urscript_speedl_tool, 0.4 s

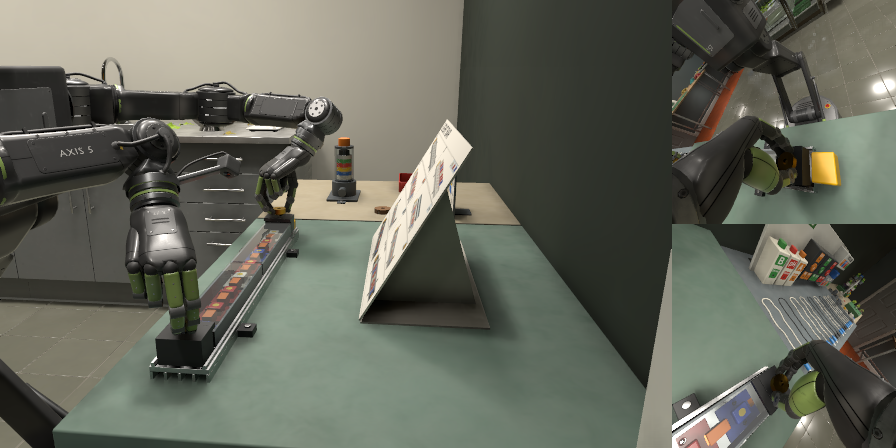R -191 295 612, 0 100 -1, 37 -1 -93, 21, tips 15 28 124, 24 65 125, 6 64 124, -10 43 56, -22 42 51. L -129 294 1159, 0 100 0, 93 0 37, 20, tips 14 -27 125, 24 -60 125, 6 -64 124, -10 -43 56, -22 -42 51. Base. Camera 368, 0 28 96, 100 0 0

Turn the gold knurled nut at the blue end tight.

speedl(in_tool([0.005, 0.003, -0.003, 0.00, 0.01, -0.31]), a=5) # right
rq_move(233) # right
set_thumb([-0.009, -0.043, 0.014]) # right
set_index([0.004, 0.024, 0.008]) # right
set_middle([0.000, 0.011, 0.004]) # right
set_ring([0.000, 0.000, 0.000]) # right
set_little([0.000, 0.000, 0.000]) # right
speedl(in_tool([-0.003, -0.001, 0.004, 0.00, 0.00, -0.29]), a=5) # left
rq_move(236) # left
set_thumb([-0.005, 0.048, 0.013]) # left
set_index([0.004, -0.026, 0.010]) # left
set_middle([0.000, -0.018, 0.006]) # left
set_ring([0.000, 0.000, 0.000]) # left
set_little([0.000, 0.000, 0.000]) # left
set_base([0.000, 0.000, 0.000])
